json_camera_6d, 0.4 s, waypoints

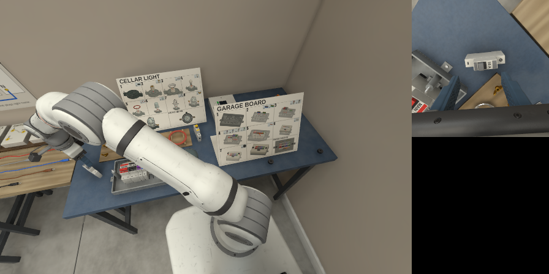R -517 99 723, 0 61 79, -87 -40 31, 62. Base. Head -19 53. Camera 758, 0 -60 -80
{"arm": {"position": [-0.517, 0.099, 0.723], "rotation": [-0.500, 0.689, -0.524, -0.866, -0.396, 0.306], "gripper": 0.062}, "base": [0.000, 0.000, 0.000], "head": [-0.335, 0.922]}

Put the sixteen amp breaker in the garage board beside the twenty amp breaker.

{"arm": {"position": [-0.529, 0.106, 0.732], "rotation": [-0.482, 0.697, -0.532, -0.876, -0.382, 0.293], "gripper": 0.062}, "base": [0.000, 0.000, 0.000], "head": [-0.335, 0.922]}
